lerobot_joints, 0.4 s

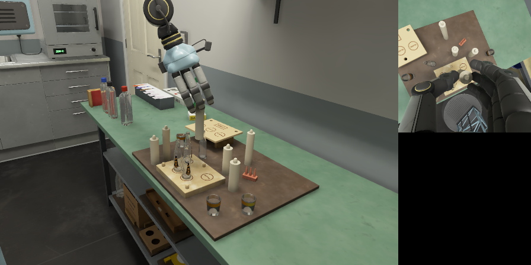R joints 24 45 -12 130 15 -17 90, 495 -370 293, 19 -38 -91, -74 -66 12, 24, tips 0 -24 175, 30 19 177, 0 23 179, -30 18 177. Torso joints 853. Base. Camera -187 -835 550, 76 51 -40, 57 -82 2
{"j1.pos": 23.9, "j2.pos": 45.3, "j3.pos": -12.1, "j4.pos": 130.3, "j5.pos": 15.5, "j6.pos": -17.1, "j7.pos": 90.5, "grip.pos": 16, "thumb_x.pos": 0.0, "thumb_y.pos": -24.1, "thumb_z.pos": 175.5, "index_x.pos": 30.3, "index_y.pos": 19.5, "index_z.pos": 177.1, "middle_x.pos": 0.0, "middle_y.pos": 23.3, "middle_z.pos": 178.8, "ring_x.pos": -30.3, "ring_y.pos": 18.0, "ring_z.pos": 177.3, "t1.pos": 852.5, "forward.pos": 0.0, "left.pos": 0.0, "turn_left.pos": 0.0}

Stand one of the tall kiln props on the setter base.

{"j1.pos": 36.0, "j2.pos": 49.1, "j3.pos": -9.5, "j4.pos": 135.7, "j5.pos": -2.2, "j6.pos": -28.3, "j7.pos": 91.0, "grip.pos": 6, "thumb_x.pos": 0.0, "thumb_y.pos": -20.5, "thumb_z.pos": 174.5, "index_x.pos": 30.3, "index_y.pos": 18.9, "index_z.pos": 177.1, "middle_x.pos": 0.0, "middle_y.pos": 17.0, "middle_z.pos": 177.1, "ring_x.pos": -30.3, "ring_y.pos": 17.4, "ring_z.pos": 177.3, "t1.pos": 853.4, "forward.pos": 0.0, "left.pos": 0.0, "turn_left.pos": 0.0}
